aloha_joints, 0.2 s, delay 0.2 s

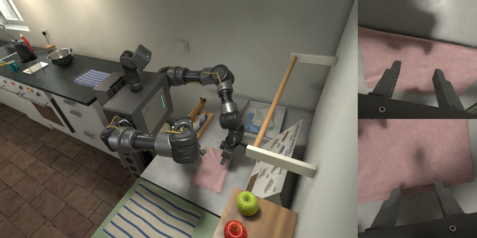R joints 105 7 -112 136 -68 -16 36, 379 -79 65, 21 9 -97, 1 -100 -8, 52. L joints 105 -5 -124 77 -54 38 -3, 503 -11 65, -27 -9 -96, 2 -100 9, 51. Torso joints 671. Base. Camera 710 -715 1026, -40 64 -66, 90 41 -14
[1.834, -0.092, -2.159, 1.349, -0.943, 0.668, -0.058, 0.46, 1.834, 0.122, -1.954, 2.375, -1.193, -0.279, 0.621, 0.47, 0.671, 0.000, 0.000, 0.000]

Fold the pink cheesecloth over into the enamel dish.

[1.791, -0.264, -2.241, 1.156, -0.977, 0.752, -0.087, 0.46, 1.802, -0.043, -1.981, 2.244, -1.225, -0.238, 0.665, 0.47, 0.671, 0.000, 0.000, 0.000]
